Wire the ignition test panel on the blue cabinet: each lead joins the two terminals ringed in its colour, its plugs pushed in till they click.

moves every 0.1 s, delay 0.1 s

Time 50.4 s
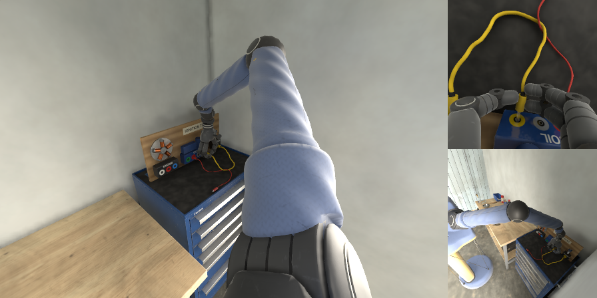C527 R477637497500600500442500418008t500483658i515512661m485514660e530500407 E436527

R497498501t500510495i500491495m500491496
R495498503t500514492i500488493m500488494
R492498505t500515491i500487492m500487493
R490497506t500517490i500485491m500485492
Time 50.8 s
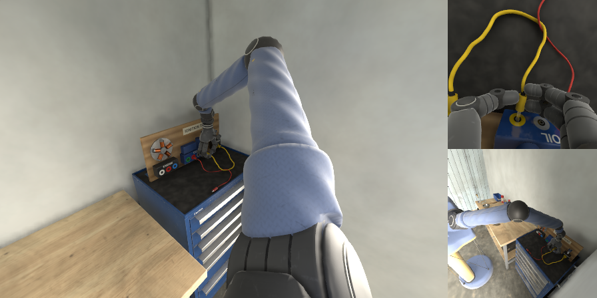C527 R476638498500600500442500418006t500484658i515512660m485514660e528501408 E436527

R490498506t500518489i500484491m500483491
R490498506t500519488i500483490
R488498509
R487498509
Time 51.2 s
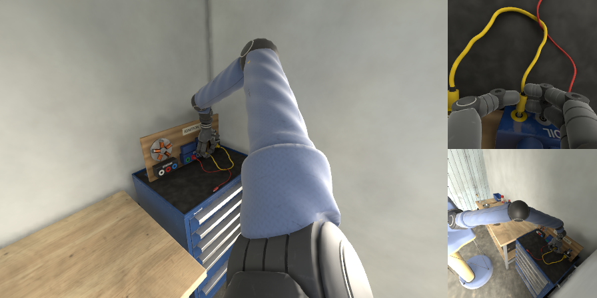C527 R473637500500600500442500418006t500485657i515511660m485514660e523503410 E436527

R490499506
hold
hold
hold
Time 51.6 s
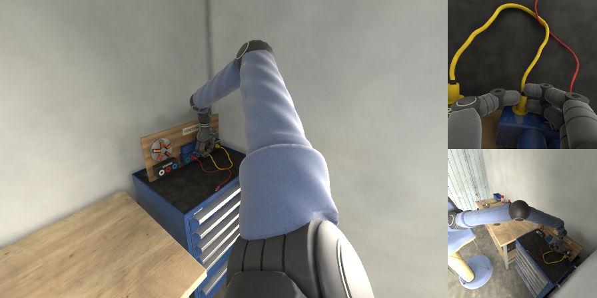C527 R472637502500600500442500418005t500485657i515511659m485514660e522503410 E436527

R497499499
R500499496
R501499496
hold
